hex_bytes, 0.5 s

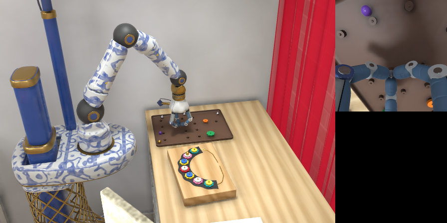R 21 990 1511, 0 100 1, 68 -1 73, 8, tips 0 -12 132, 11 6 132, -10 6 133. Base. Camera 1871, -2 52 86, 100 4 0

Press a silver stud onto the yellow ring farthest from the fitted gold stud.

39251266E7EC7EA7FEFFF800800800800800800800800800800800800
